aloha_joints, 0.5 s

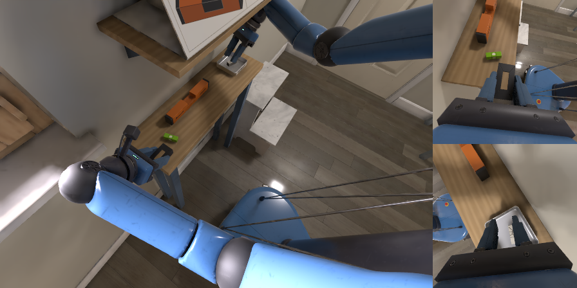R joints 23 39 52 30 -95 84, 641 -334 862, 13 48 -87, 97 -26 0, 32. L joints 15 12 91 45 -105 93, 513 171 869, 7 -69 -72, -99 -10 0, 36. Torso joints 678. Base. Camera 275 276 1394, 24 -42 -88, -76 -64 10
[0.257, 0.213, 1.580, 0.791, -1.836, 1.620, 0.39, 0.401, 0.688, 0.905, 0.520, -1.654, 1.459, 0.35, 0.678, 0.000, 0.000, 0.000]

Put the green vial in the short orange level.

[0.258, 0.213, 1.580, 0.792, -1.836, 1.620, 0.29, 0.206, 0.435, 1.336, 0.510, -1.641, 1.843, 0.48, 0.678, 0.000, 0.000, 0.000]
